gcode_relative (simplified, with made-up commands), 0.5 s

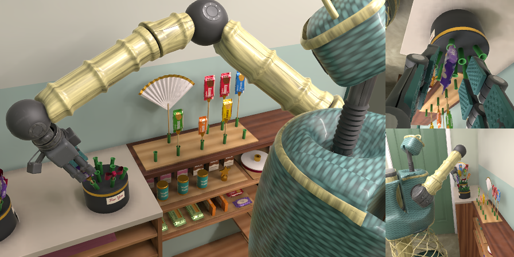R 582 298 200, 10 -47 -88, 97 -16 20, 36. Camera -127 655 815, 56 -62 -54, -73 -68 4

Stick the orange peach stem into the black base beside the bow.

G91 G1 X-7.2 Y7.2 Z42.0 A0.6 B0.0 C-0.3 S39.1
